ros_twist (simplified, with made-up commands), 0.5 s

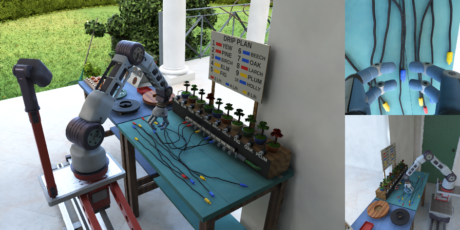R 481 -487 38, 3 20 -98, 15 97 20, 21, tips 19 -19 130, 18 19 131, -18 19 131, -18 -19 131. Base. Camera -831 299 915, 73 -50 -46, -56 -83 0

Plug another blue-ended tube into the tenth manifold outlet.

twist: {linear: {x: 0.007, y: 0.015, z: 0.000}, angular: {x: -0.40, y: 0.07, z: -0.06}}
gripper: {position: 0.021}
thumb: {thumb_x: 0.000, thumb_y: 0.000, thumb_z: 0.000}
index: {index_x: 0.000, index_y: 0.000, index_z: 0.000}
middle: {middle_x: 0.000, middle_y: 0.000, middle_z: 0.000}
ring: {ring_x: 0.000, ring_y: 0.000, ring_z: 0.000}
cmd_vel: {linear: {x: 0.000, y: 0.000}, angular: {z: 0.000}}
